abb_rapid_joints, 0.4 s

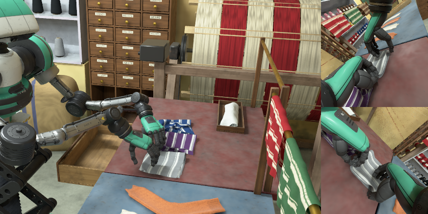R joints 78 28 -81 91 36 -64 60, 607 -16 829, 9 2 -100, 98 19 9, 48, tips 15 15 124, 21 78 125, 4 78 125, -12 79 122, -28 81 109. L joints 40 16 -18 84 55 -67 -38, 615 82 819, 16 -21 -96, -58 77 -27, 0, tips 16 -43 122, 21 -57 125, 4 -55 124, -13 -53 122, -28 -55 109. Torso joints 210. Base. Camera 845 -1105 1513, -15 91 -39, 98 18 3
T_ROB_R: MoveAbsJ [78.0,27.8,-81.2,91.1,35.7,-63.8,59.7], vmax, fine, tool0;
T_ROB_R: g_MoveTo 48.0;
T_ROB_R: Set_thumb [14.7,15.4,124.4];
T_ROB_R: Set_index [21.1,78.4,125.3];
T_ROB_R: Set_middle [3.8,78.4,125.5];
T_ROB_R: Set_ring [-12.4,79.0,121.8];
T_ROB_R: Set_little [-27.8,81.0,109.0];
T_ROB_L: MoveAbsJ [40.1,15.5,-17.5,84.4,54.6,-66.7,-38.2], vmax, fine, tool0;
T_ROB_L: g_MoveTo 0.0;
T_ROB_L: Set_thumb [15.6,-43.1,122.0];
T_ROB_L: Set_index [20.9,-57.2,125.1];
T_ROB_L: Set_middle [3.8,-55.2,123.8];
T_ROB_L: Set_ring [-12.6,-53.0,121.9];
T_ROB_L: Set_little [-28.0,-54.7,109.2];
Set_torso [210.2];
Set_base [0.0,0.0,0.0];

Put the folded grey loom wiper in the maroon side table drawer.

T_ROB_R: MoveAbsJ [76.7,26.6,-81.7,89.7,33.8,-63.3,61.0], vmax, fine, tool0;
T_ROB_R: g_MoveTo 47.9;
T_ROB_R: Set_thumb [14.7,15.3,124.4];
T_ROB_R: Set_index [21.1,78.5,125.3];
T_ROB_R: Set_middle [3.9,78.0,125.4];
T_ROB_R: Set_ring [-12.4,79.2,121.8];
T_ROB_R: Set_little [-27.8,81.1,108.7];
T_ROB_L: MoveAbsJ [40.2,15.5,-17.6,84.3,54.6,-66.7,-38.3], vmax, fine, tool0;
T_ROB_L: Set_thumb [16.0,-49.7,119.9];
T_ROB_L: Set_index [20.1,-51.2,122.9];
T_ROB_L: Set_middle [3.9,-55.1,123.9];
T_ROB_L: Set_ring [-12.6,-52.9,121.9];
T_ROB_L: Set_little [-27.9,-55.1,109.2];
Set_base [-0.1,-0.2,0.0];
